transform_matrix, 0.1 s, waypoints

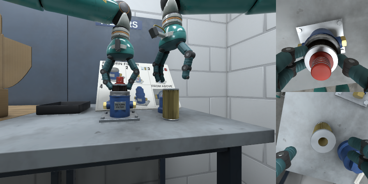R 489 -155 136, 0 1 -100, 90 43 1, 79, tips 0 -49 145, 12 47 146, -12 48 147. L 528 4 108, 0 1 -100, -19 -98 -1, 41, tips 0 29 145, 12 -29 146, -12 -29 146. Base. Head -7 0. Camera 180 -11 86, 99 -13 0, -13 -99 0
right matrix: -0.427 0.904 0.003 0.489 0.904 0.427 0.011 -0.155 0.009 0.008 -1.000 0.136; gripper: 0.079; thumb: 0.000 -0.049 0.145; index: 0.012 0.047 0.146; middle: -0.012 0.048 0.147
left matrix: 0.983 -0.185 -0.004 0.528 -0.185 -0.983 0.006 0.004 -0.005 -0.005 -1.000 0.108; gripper: 0.041; thumb: 0.000 0.029 0.145; index: 0.012 -0.029 0.146; middle: -0.012 -0.029 0.146
base: 0.000 0.000 0.000
head: -0.126 0.001

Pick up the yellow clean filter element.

right matrix: -0.427 0.904 0.002 0.490 0.904 0.427 0.011 -0.155 0.009 0.007 -1.000 0.132; gripper: 0.070; thumb: 0.000 -0.044 0.145; index: 0.012 0.043 0.146; middle: -0.012 0.043 0.147
left matrix: 0.983 -0.185 -0.001 0.528 -0.185 -0.983 0.008 0.004 -0.003 -0.008 -1.000 0.113; gripper: 0.027; thumb: 0.000 0.014 0.140; index: 0.012 -0.016 0.143; middle: -0.012 -0.015 0.143
base: 0.001 0.000 0.000
head: -0.126 -0.001
